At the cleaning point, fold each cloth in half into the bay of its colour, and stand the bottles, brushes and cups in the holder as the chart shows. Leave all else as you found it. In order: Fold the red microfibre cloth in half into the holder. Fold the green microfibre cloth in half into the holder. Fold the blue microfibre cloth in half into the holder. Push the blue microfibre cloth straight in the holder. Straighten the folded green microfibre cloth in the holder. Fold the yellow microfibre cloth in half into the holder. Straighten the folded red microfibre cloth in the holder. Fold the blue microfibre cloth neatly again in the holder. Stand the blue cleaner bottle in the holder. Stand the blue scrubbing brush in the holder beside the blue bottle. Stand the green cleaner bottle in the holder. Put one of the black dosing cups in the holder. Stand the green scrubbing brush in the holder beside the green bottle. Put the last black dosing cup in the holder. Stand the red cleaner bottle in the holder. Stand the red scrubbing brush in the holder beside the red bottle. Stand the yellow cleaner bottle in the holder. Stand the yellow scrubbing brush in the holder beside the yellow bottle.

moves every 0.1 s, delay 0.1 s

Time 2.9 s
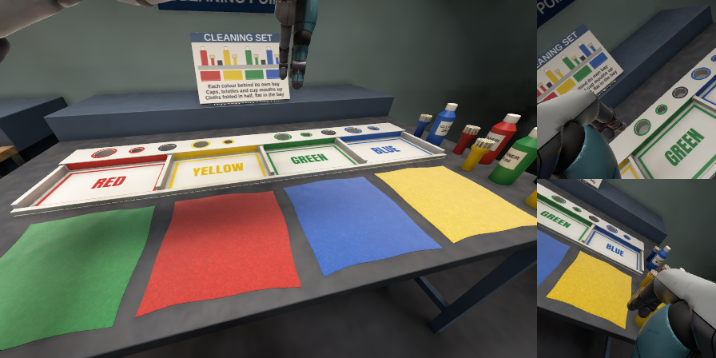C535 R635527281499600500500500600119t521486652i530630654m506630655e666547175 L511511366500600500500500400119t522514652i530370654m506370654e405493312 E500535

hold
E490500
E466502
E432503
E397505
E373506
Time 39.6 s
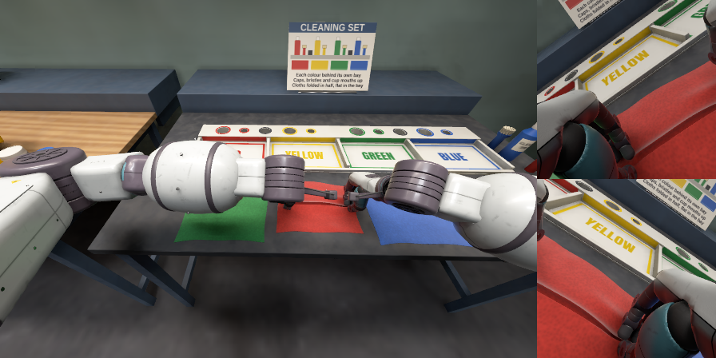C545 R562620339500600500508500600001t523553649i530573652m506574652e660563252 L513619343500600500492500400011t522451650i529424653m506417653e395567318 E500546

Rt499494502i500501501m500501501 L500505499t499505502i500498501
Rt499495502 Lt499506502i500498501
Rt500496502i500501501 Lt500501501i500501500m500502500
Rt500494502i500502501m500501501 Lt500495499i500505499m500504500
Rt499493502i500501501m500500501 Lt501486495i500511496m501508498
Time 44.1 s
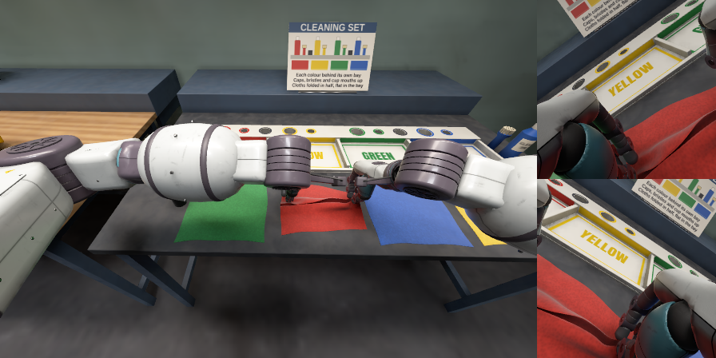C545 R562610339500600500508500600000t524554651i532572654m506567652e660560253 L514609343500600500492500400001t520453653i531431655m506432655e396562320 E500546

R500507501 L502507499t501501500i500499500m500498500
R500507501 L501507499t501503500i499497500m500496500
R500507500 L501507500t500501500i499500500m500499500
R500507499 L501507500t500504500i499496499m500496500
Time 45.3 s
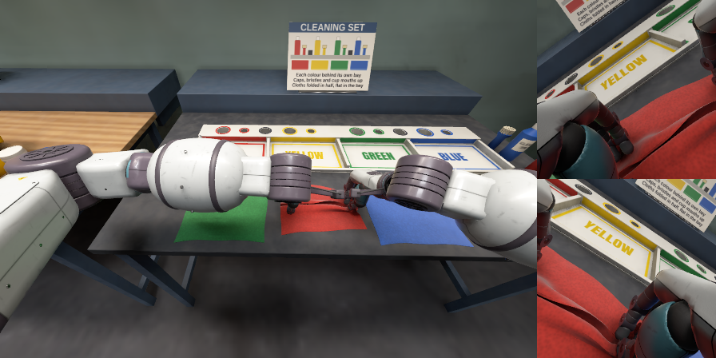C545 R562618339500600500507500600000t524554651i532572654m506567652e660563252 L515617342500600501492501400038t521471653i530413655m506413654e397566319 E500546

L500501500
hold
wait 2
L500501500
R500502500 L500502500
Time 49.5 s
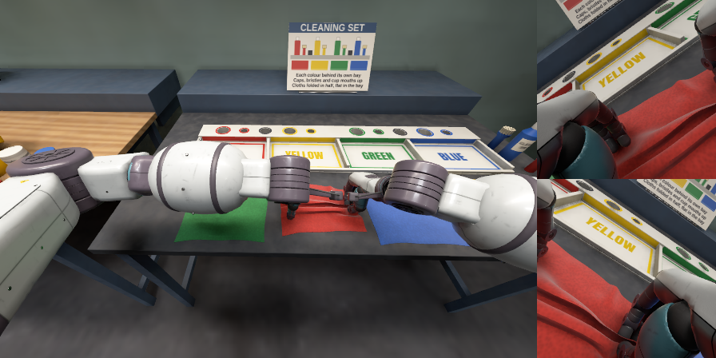C545 R562621339500600500507500600002t523551648i530571651m506576652e660564252 L515619343500600500492500400060t522481653i529402655m506399654e397568319 E500546

R500500501t499487504i500509503m500506502 Lt500505500i500496500m500498500
Rt498481505i500513503m500508502 Lt499512501i500493501m500496501
Rt498479504i500513502m500508502 Lt499514501i501493501m500495501
Ri500511502m499507502 L500505500t499514501i501492501
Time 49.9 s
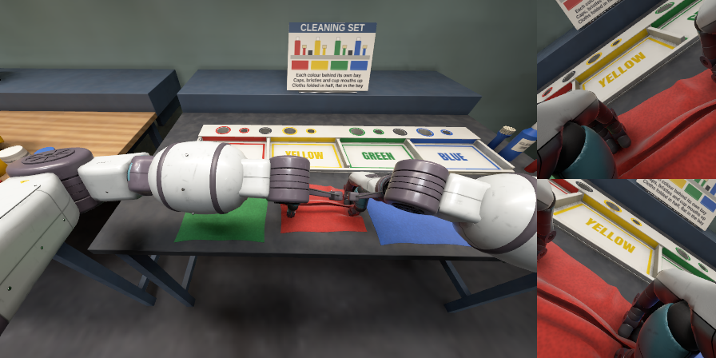C545 R562620339500600500508500600019t522541652i530579654m506581654e660564252 L515619343500600500492500400058t522479653i529402655m506400654e397568319 E500546

Rt499488501i500507501m500502500 Lt499511500i501493500m500496500
Rt500490501 Lt499511500i500494500
Rt500492501
Rt500495501m500501500 Lt500507500i500495500m500498501
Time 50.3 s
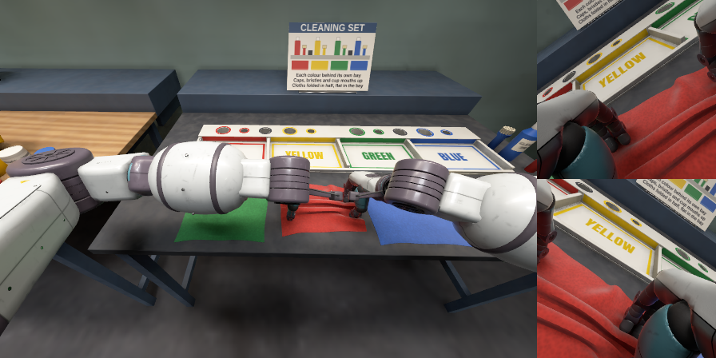C545 R562620339500600500508500600034t521531653i530586655m506585654e660564252 L515619343500600500492500400070t521487653i530397655m506397654e397568319 E500546

Rt500503500i500498500m500499500
Rt501510499i500494499m500498500
Rt501516497i500489498m500495499 Lt500495500i500504500m500501500
Lt501488500i500509500m500503500
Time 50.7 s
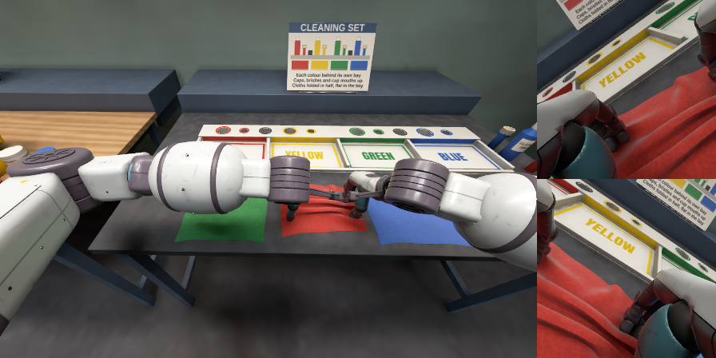C545 R562620339500600500507500600030t521533653i530583654m506583654e660564252 L515619343500600500492500400074t521489653i530393655m506397654e397568319 E500546

Rt501509498i500495499 Lt501480498i500514499m500506499
Rt500500501i500500501m500498500
Rt500496502i500502501 Lt501485498m500506499
Rt499495502 Lt500494500i500506500m500505500
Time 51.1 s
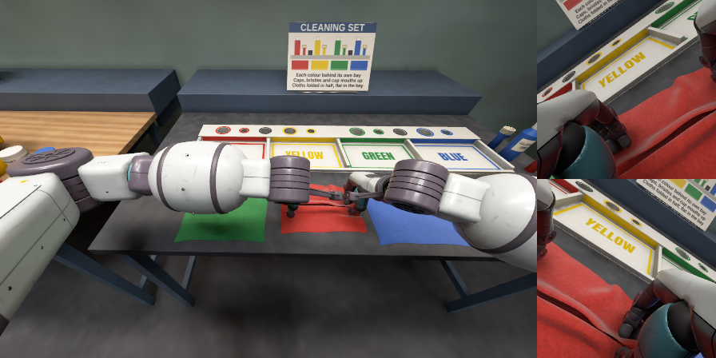C545 R562620339500600500507500600014t522544651i530577653m506581653e660564252 L515619343500600500492500400051t522474652i530404654m506402654e397568319 E500546

L500504499t500500501i500505500
Rm500499501 Lt500502501i500504500m500503501
Rt499495501 L500505499m500503501
hold
hold
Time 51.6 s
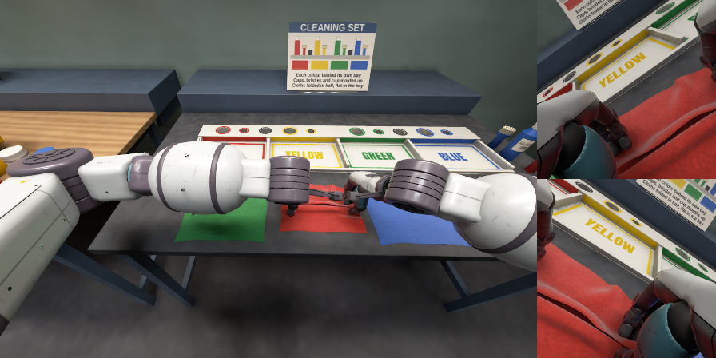C545 R562620339500600500508500600017t522542652i530578654m506580654e660564252 L515619343501600500492500400045t522472652i530407654m506406654e397568319 E500546

Lt499503501
hold
hold
Li500501500m500502500
Rt500496501 Lm500503500
hold
hold
hold
hold
hold
Ri500501500
L500505499
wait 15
Ri500501501 Lm500502500
Rt500493501i500503501m500503500 Lt499508500i500495500m500497500
Rt500490501i500506500m500506500 Lt499514500i500489500m500491500
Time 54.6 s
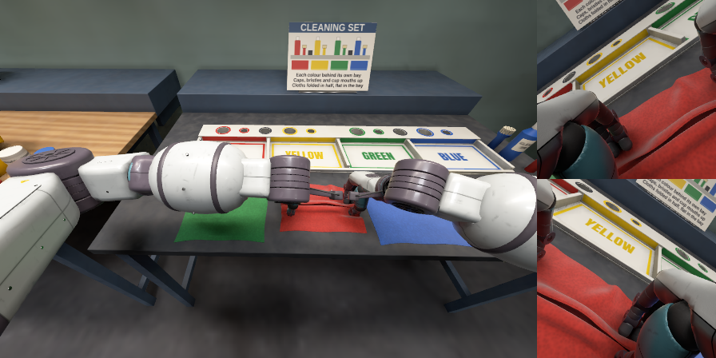C545 R562620339500600500508500600018t522541652i530579654m506579654e660564252 L515619343500600500492500400044t522472653i530408654m506407655e397568319 E500546

Rt500489501i500508500m500508500 Lt499517500i500487500m500488500
Rt500489501i500508500 Lt500518500m500487500
Rt499489501i500506500 L500504499t500515500m500489500
Rt499489501 Lt500512500i500497500m500491500
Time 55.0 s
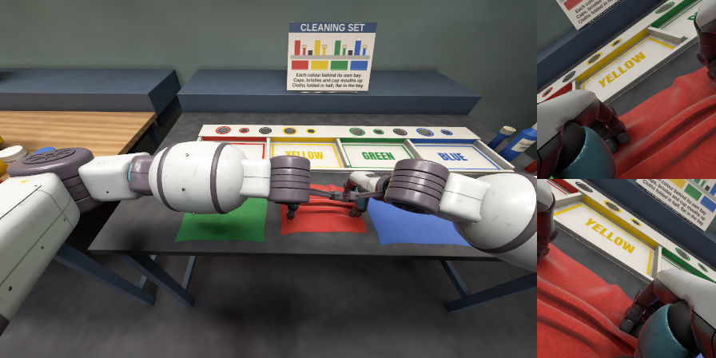C545 R562620339500600500508500600032t522534652i530587654m506587654e660564252 L515619343500600500492500400068t521486653i530396654m506398654e397568319 E500546

Rt499490501 Lt500508500m500493500
Rt499490502i500501501 Li500497501m500495501
Rt500493501i500503501
Rt500502500i500499500m500499500 Lt500502500m500498501
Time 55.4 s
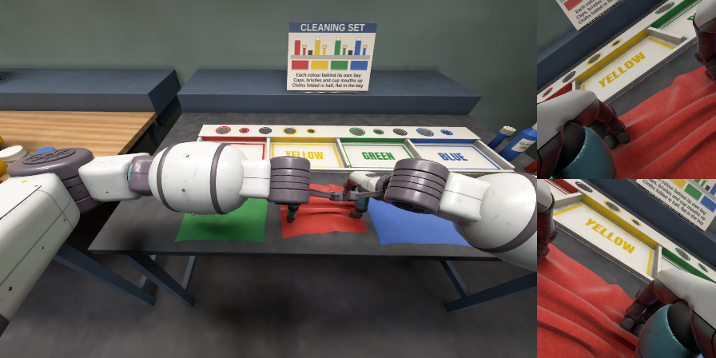C545 R562620339500600500508500600039t521529653i530589655m506587654e660564252 L515619343500600501492501400080t521494653i530396655m506391654e397568319 E500546

Rt501508499i500496499m500497500 Lt500496501i500501500m500499501
Rt501510498i500494498m500497499 Lt500487501i500506500m500503500
Ri500495499 Lt501478500i500512499m500506500
Rt500506499i500498500 Lt501471498i500516498m500509499
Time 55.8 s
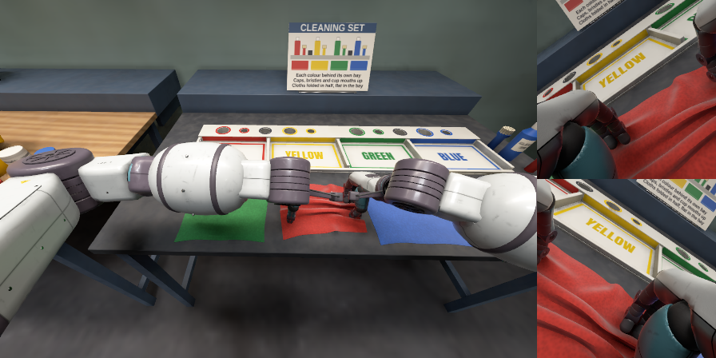C545 R562620339500600500507500600034t521532653i530586654m506585654e660564253 L515619343500600501492501400080t521494653i530396655m506391655e397568319 E500546

Rt500501501i500501501 Lt501476497m500508499
Rt500498501i500502501m500500501 Lt501483498i500508499m500508499
Lt500494499m500507500
Rm500499501 Lt500501501i500502501
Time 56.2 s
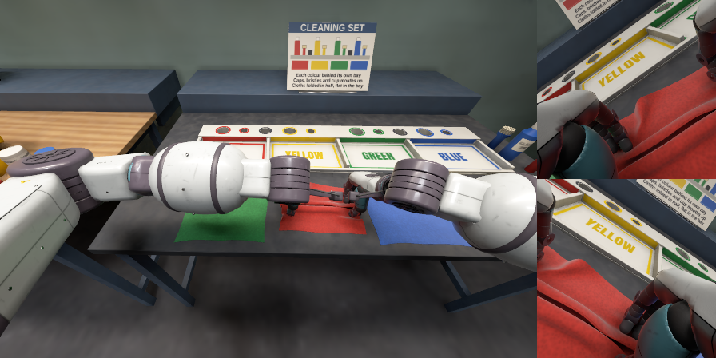C545 R562620339500600500507500600029t522536652i530585654m506585654e660564252 L515619343500600500492500400043t522469652i530412653m506401653e397568319 E500546

Lt500502501m500505501
Lt500503501
Lm500504500
Rt500498501
hold
Lt499503501
Lm500502500
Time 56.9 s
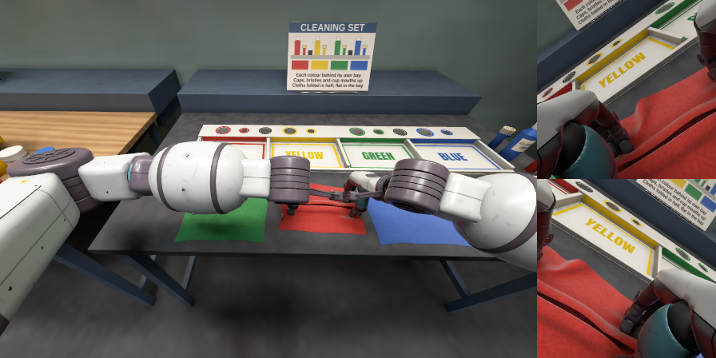C545 R562620339500600500508500600029t522535653i530585654m506584654e660564252 L515619343500600500492500400039t522470653i530414654m506407654e397568319 E500546

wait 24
Lt499504500i500499500
Rt500495500i500502500m500502500 Lt499510501i500492501m500495501
Rt500492500i500504500m500505500 Lt499518501i500483501m500488501
Rt499490500i500505500m500507500 Lt499521500i500480500m500485500
Rt499490501 Lt500520500i500481500m500485500
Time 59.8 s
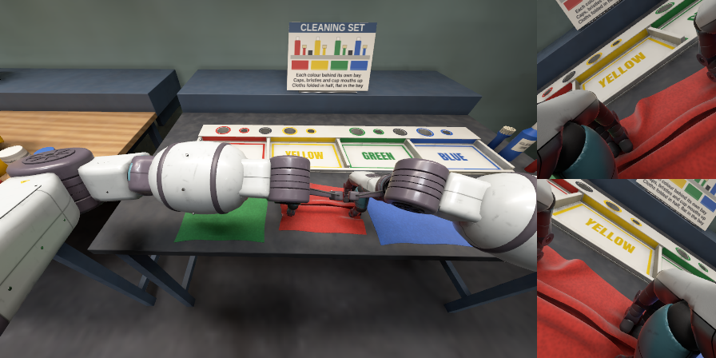C545 R562620339500600500508500600031t522534652i530586654m506585654e660564252 L515619343500600500492500400047t522474653i530409655m506405655e397568319 E500546

Rt499491501i500504500m500505500 Lt500516499i500486499m500489499
Rt500492502i500503501 Lt500512500i500490499m500491500
Rt500491501m499503500 Lm500493500
Rt500489501i500503500m500503500 Lt500509499i500501500m500494500
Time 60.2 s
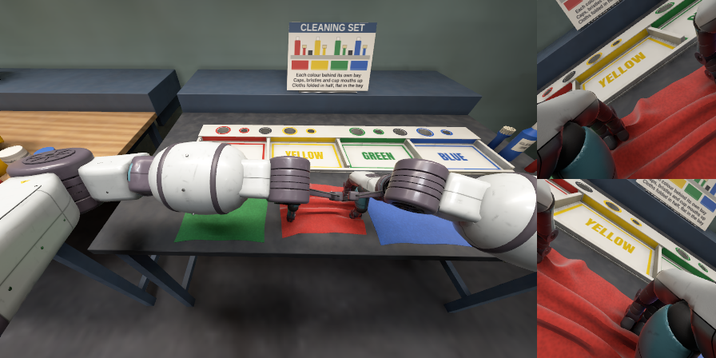C545 R562620339500600500508500600042t521529653i530591654m506591654e660564252 L515619343500600500492500400081t521492653i530389654m506392654e397568319 E500546

Rt500487501i500504500 Lt500507500m500493501
Ri500504500m500501500 Li500503501
Rt499490500i500501500 Lt500503500
Rt499488500i500502500m500502500 L500504500500500500500t500503499i500498500m499492501
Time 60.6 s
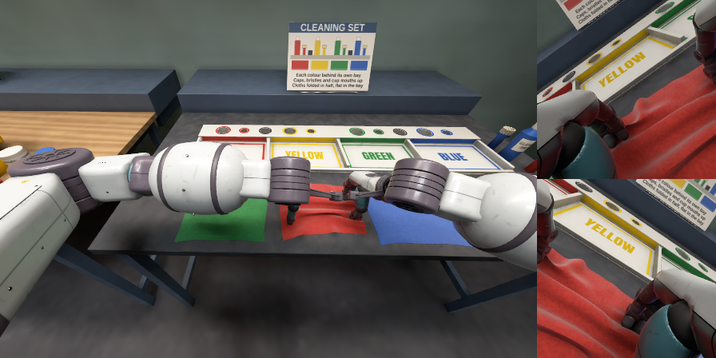C545 R562620339500600500508500600051t522523653i530594655m506594654e660564253 L515619343500600500492500400090t521499653i530389654m506389654e397568319 E500546

Rt499488500i500502500m500503500 Li500498500
Lt500502500m499492501
Rt500493500i500502500
Rt500492500i500506500m500503500 Lt500503500i500497500m500490500
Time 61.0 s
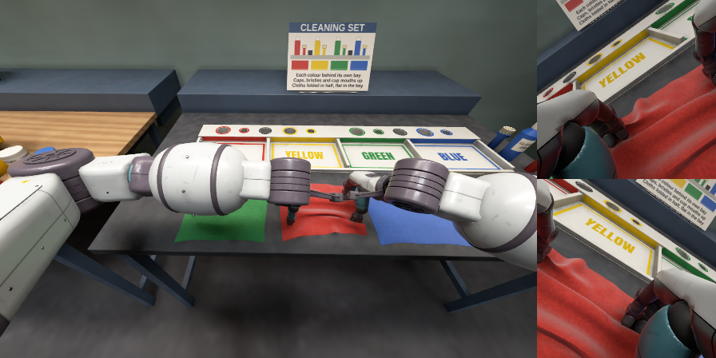C545 R562620339500600500508500600060t521515653i530595655m506596654e660564253 L515619342500600501492501400092t521500652i530388655m506388654e397568319 E500546

Ri500507500m500503500 Lt500503500m500490500
Ri500507500m500504500 Lt500504500i500497500m500489500
Rt500491500i500508500m500505500 Lt500505500i500497500m500491500
Ri500507500
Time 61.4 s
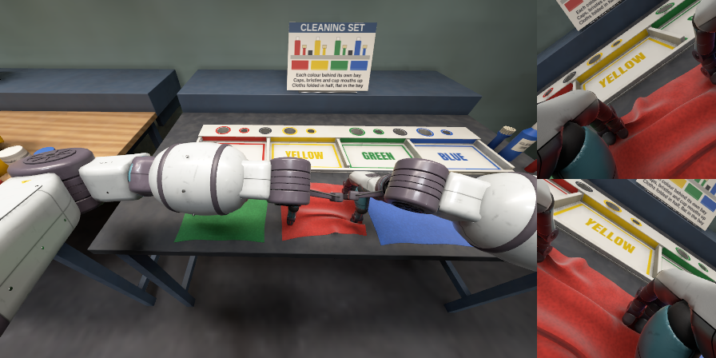C545 R562620339500600500508500600068t521512653i530601654m506599654e660564252 L515619343500600501492501400097t521500653i530385655m506382654e397568319 E500546

Rt500493500
Lm500495501
Rt500505500i500496500m500498500
Rt501514500i500490500m500495500 Lt500498500i500502500m500500501
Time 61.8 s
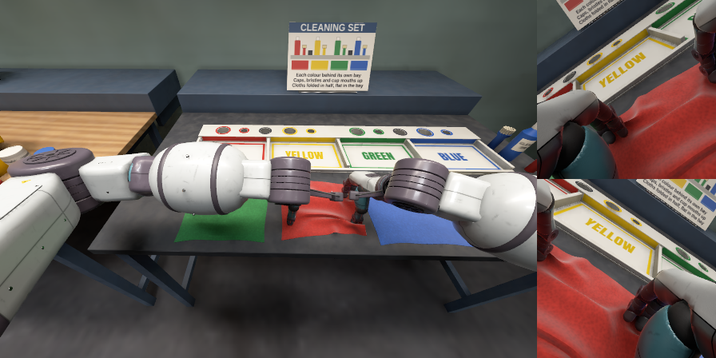C545 R562620339500600500508500600076t521509653i530606655m506603654e660564253 L515619343500600501492501400099t521501654i530383655m506380655e397568319 E500546

Rt501523498i500485499m500493499 Lt500493501i500505501m500503500
Rm500493499 Lt500488501i500508501m500505500
Rt501516498i500492499m500493499 Lt500489501
Rt500506499i500496500m500493500 Lt500491501i500503500
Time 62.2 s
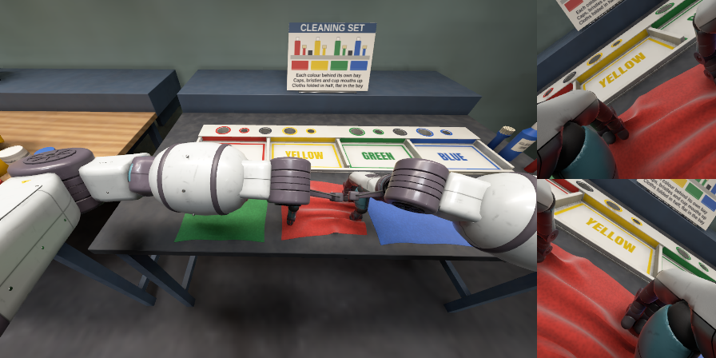C545 R562620339500600499507501600048t522526652i530592654m506596653e660564253 L515619343500600501492501400094t521499654i530388655m505381655e397568319 E500546

Rt500501500i500498500 Lt500494500
Rt500500501i500500501m500497501 Lt500497500i500498500m500503500
Rm500498501 Lt500498500
Rt500499501 Lt500499500
R501502500501501500500i500499500m500498500 Lt500499500i500498499
Rm500497500 L500504501t501500500m500502500
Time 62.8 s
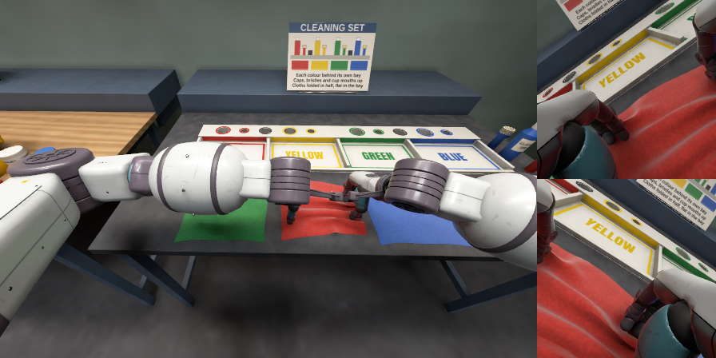C545 R562620339500600500507500600042t522527653i530589654m506590654e660564253 L515619343500600501492501400092t521498654i530389656m505382654e397568319 E500546

Rm500498500 Li500497499
R500502501 L500503500t500499500i500499500
Rt499500500m500499500 Lt500499500
hold
L499502500
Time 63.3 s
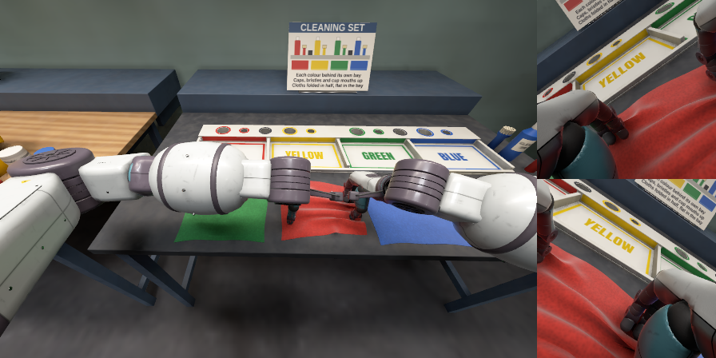C545 R562620339500600500508500600041t522527653i530589654m506587654e660564252 L515619343500600501492501400093t521498653i530387655m506382654e397568319 E500546

R500501500
R500500500 L500501500
R500498500 L500499500i500499500
R501496500 L500497500
R501495500t500499500 L500496500t500498500i500501500m500502500
R500496500t500496500i500503500m500504500 L500496500t500493500i500505500m500503500
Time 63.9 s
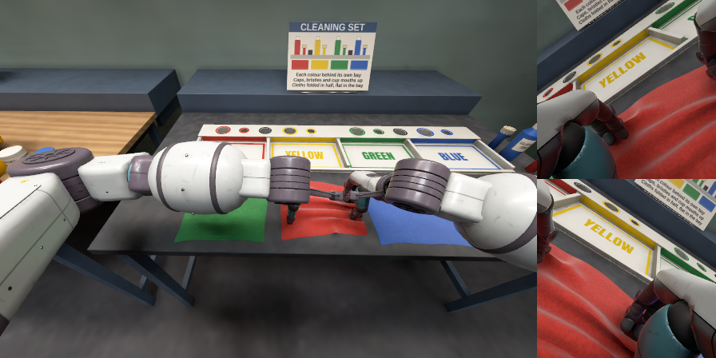C545 R562619339500600500508500600041t521527653i530589654m506587654e660564252 L515618342500600500492500400093t521498653i530386655m506383654e397568319 E500546

R499497500t500492500i500509500m500510500 L500497501t500486501i500509501m500505500
Rt500490500i500511500m500513500 Lt500501500i500499500m500502500
Rt500492500i500509500m500510500
hold
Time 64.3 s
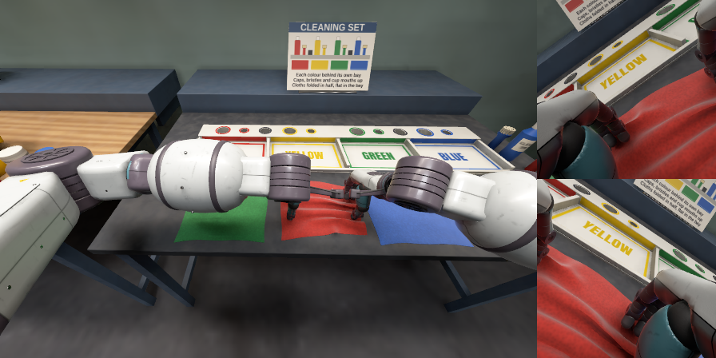C545 R562618339500600501508499600055t521520653i530596654m506595654e660563252 L515617343500600500492500400078t521489654i530393655m506387654e397567319 E500546

hold
Rt500503500i500500501
R500499502499500500500t500506500i500496500m500496500 L500499500t500497500i500503500m500504500
R500498504498500500500t500506500i500495500m500495500 L500498500t500496500i500504500m500505500
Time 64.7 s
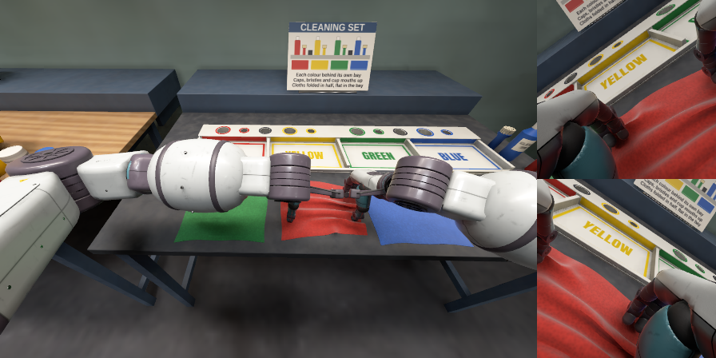C545 R562618339500600501508499600063t521517653i530600655m506600654e660563252 L515617343500600500492500400089t521497653i530387655m506387654e397567319 E500546

R500496506497500500500t500505500i500495500m500495500 L500497501t500496500m500505500
R500495508496500500500t500504500i500495500m500495500 L500496501t500495500i500505500m500505500
R501495509495500500500i500495500m500495500 L500495501m500505500
R500495509495500500500i500497500m500499500 L500495500t500495500i500505500m500506500
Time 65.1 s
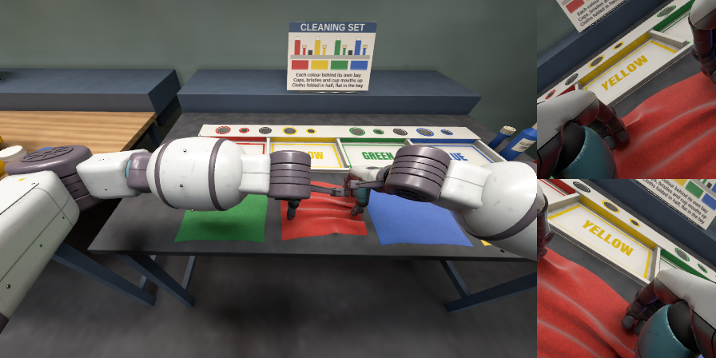C545 R562616341500600496508504600050t521523653i530594655m506594654e659564255 L515616343500600501492501400078t521492653i530393655m506393654e397567319 E500546

R500496509496500500500t501513498i500491498m500496499 L500496500t500493500i500507500m500505500
R500496509496500501500t500501500i500497500m500498500 L500497501499500500500t500491500m500506500
R501499509495500501500t500502500i500497500m500496500 L500498501t500490500i500507500m500505500
R500501509495500500500t500502500i500498500m500498500 L500499501t500491500i500505500m500506500
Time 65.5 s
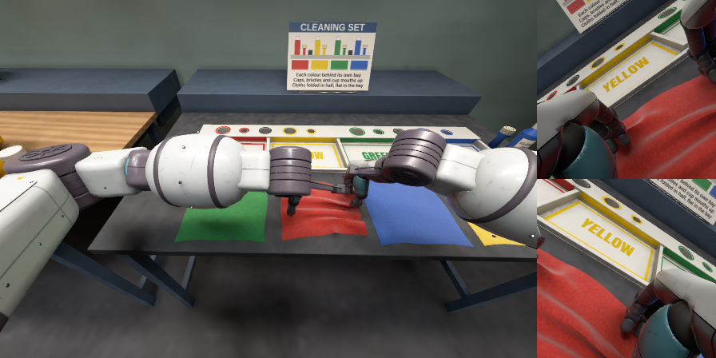C545 R562615345499599490508510599039t522530652i530587654m506590654e657564259 L515614343500600500492500400063t522484653i530400655m506400654e397566319 E500546

R500503509495500500500t500499500i500500501m500499500 L500499501t500492500i500505500m500505500
R500504509496499500500t500502500i500497500m500497500 L500500502t500497500i500506500m500506500
R500505509496500501500t500502500m500499500 L500500502t500497500i500506500m500505500
R500505508496500500500t501511498i500492498m500496499 Lt500496500i500506500m500506500
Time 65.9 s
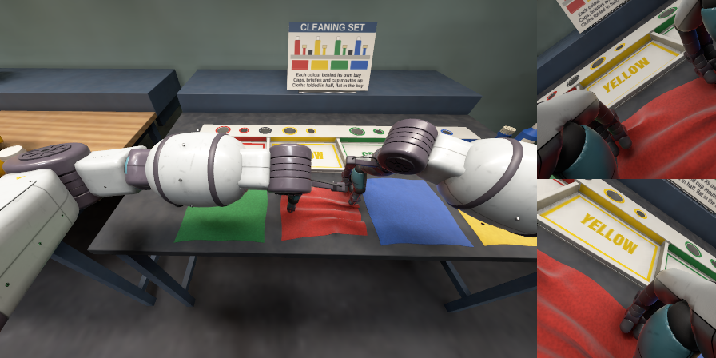C545 R562616348499599483507517598037t522530653i530586655m506588654e655565262 L515614344500600500492500400049t522476653i530407655m506407654e397566319 E500546

R501504507496500500500t500500501i500498500m500498500 Li500506500m500505500
R500503505497500500500i500501500m500500501 L500500501t500496500i500506500m500505500
R500502503t500506499i500496499m500497500 Lt500496500i500506500m500505500
Rt500499500i500500501m500499500 Lt500496500m500504500
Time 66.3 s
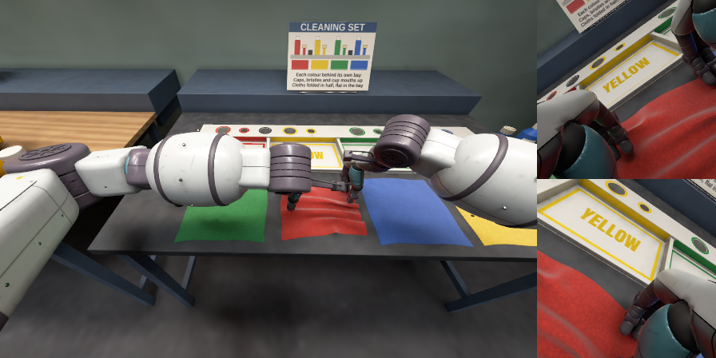C545 R562617350498598478508522597031t522533653i530583654m506586654e653566265 L515614344500600500492500400039t522472654i530413655m506413654e397566319 E500546

R500500500t500503500i500500501 Lt500496499i500503499m500501500
Rt500507498i500497499m500497499 Lt500489498i500507498m500503499
Rt500498501i500501500m500499501 Lt500499500i500501500m500501500
R500501500 Li500498500
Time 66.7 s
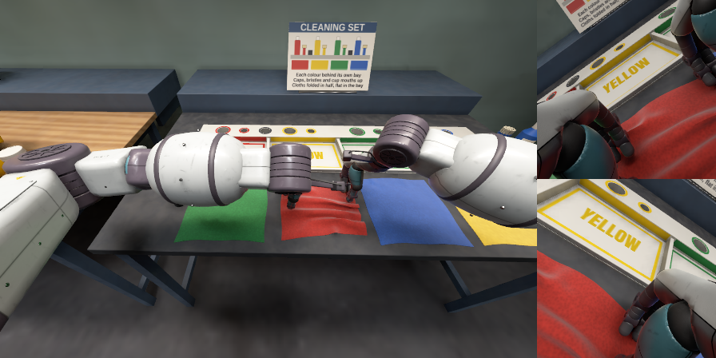C545 R562617350498598478508522597023t522538652i530580654m506583654e653567266 L515614344500600500492500400025t522464652i530420654m506417654e397566319 E500546

Rm500501501 Li500496501
R500502500
hold
R500502499
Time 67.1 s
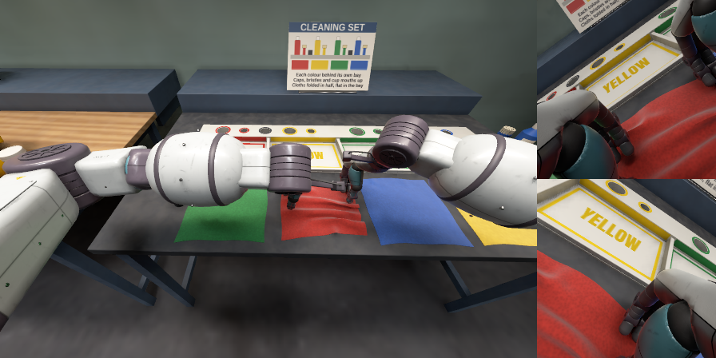C545 R562618350498598478508522597030t522533653i530583655m506583655e653567266 L515614344500600500492500400030t522467653i530417654m506417654e397566319 E500546

R500502499
R500502499
R500502500
R500502501
